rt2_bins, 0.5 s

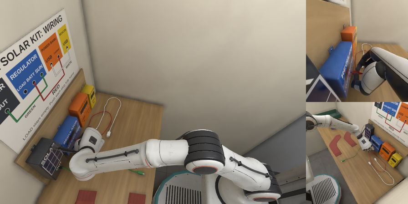R 838 -97 77, 54 -12 -83, -18 -98 2, 0, tips 25 51 155, 27 79 157, 9 64 89, -15 61 80, -32 59 72. Camera 530 238 892, -2 -66 -75, -97 -15 16

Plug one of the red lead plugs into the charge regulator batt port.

0 130 128 128 128 128 128 255 128 128 128 128 128 128 128 128 128 128 128 128 128 128 127
